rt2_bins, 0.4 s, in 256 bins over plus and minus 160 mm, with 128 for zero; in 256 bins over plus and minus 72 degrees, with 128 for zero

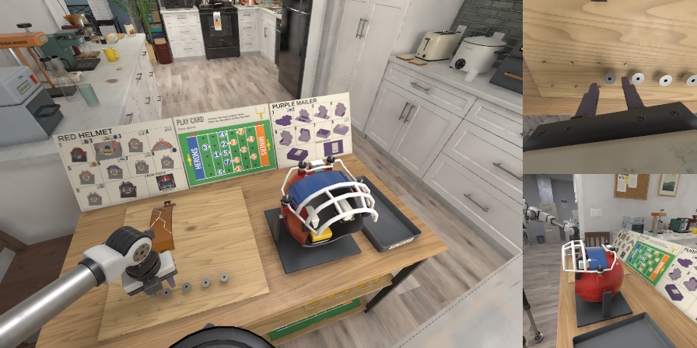R 567 110 68, 0 0 -100, 7 -100 0, 40. Base. Head -25 43. Camera 245 -36 704, 66 -31 -68, -43 -90 0

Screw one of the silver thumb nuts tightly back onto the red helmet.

0 127 129 103 128 128 128 161 128 128 128 128 128
